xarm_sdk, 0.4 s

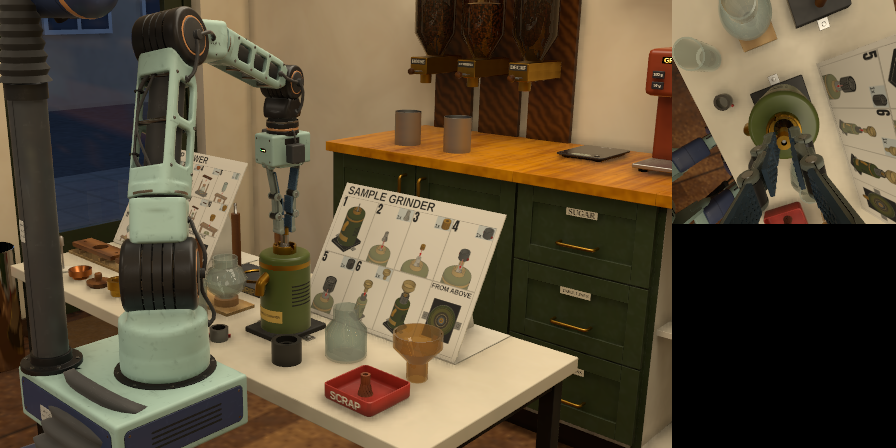R 473 220 232, 0 0 -100, 100 -9 0, 15. Base. Camera -605 -959 656, 70 67 -26, 69 -72 0
arm.set_servo_cartesian([473.1, 219.8, 231.5, 179.8, 0.0, 84.6])
arm.set_gripper_position(91)
base.move(0.0, 0.0, 0.0)

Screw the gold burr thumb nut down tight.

arm.set_servo_cartesian([473.2, 219.8, 231.4, 179.8, 0.0, 36.4])
arm.set_gripper_position(55)
base.move(0.1, 0.0, 0.0)
